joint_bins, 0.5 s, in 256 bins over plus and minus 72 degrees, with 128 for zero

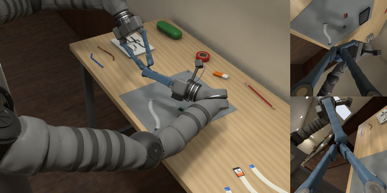R joints 56 6 -44 42 -92 120 -98, 543 69 138, -50 86 2, 69 41 -59, 9. L joints 66 51 -65 104 -98 69 76, 553 99 153, 15 -71 -68, 72 -39 57, 14. Camera 110 -704 799, 36 66 -66, 89 -46 3

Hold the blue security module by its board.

128 128 128 128 128 128 128 54 128 128 128 128 128 128 128 19
